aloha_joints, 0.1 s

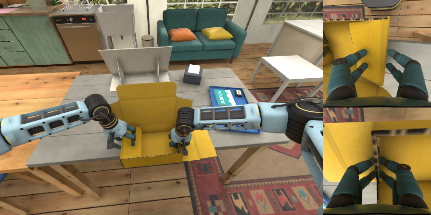R joints 81 36 -108 103 -114 66 165, 466 -120 801, 18 0 -98, 1 100 0, 0, tips 18 -5 130, 19 8 130, -19 8 131, -19 -7 130. L joints 78 43 -93 102 -95 69 149, 461 112 859, 1 -22 -98, -1 98 -22, 43, tips 19 30 131, 19 -29 130, -19 -30 131, -19 30 131. Torso joints 689. Base. Head -6 46. Camera 132 -7 1391, 69 -7 -72, -10 -99 0
[1.358, 0.757, -1.629, 1.783, -1.665, 1.211, 2.597, 0.39, 0.019, 0.030, 0.131, 0.019, -0.029, 0.130, -0.019, -0.030, 0.131, -0.019, 0.030, 0.131, 1.410, 0.634, -1.879, 1.795, -1.989, 1.153, 2.876, 0.00, 0.018, -0.005, 0.130, 0.019, 0.008, 0.130, -0.019, 0.008, 0.131, -0.019, -0.007, 0.130, 0.689, 0.000, 0.000, 0.000, -0.101, 0.800]

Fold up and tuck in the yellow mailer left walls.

[1.352, 0.703, -1.668, 1.735, -1.708, 1.242, 2.617, 0.41, 0.019, 0.031, 0.131, 0.019, -0.032, 0.131, -0.019, -0.030, 0.131, -0.019, 0.030, 0.131, 1.401, 0.633, -1.888, 1.794, -2.011, 1.143, 2.888, 0.00, 0.018, 0.002, 0.127, 0.019, -0.004, 0.125, -0.019, -0.002, 0.126, -0.019, 0.004, 0.125, 0.688, 0.000, 0.000, 0.000, -0.100, 0.800]
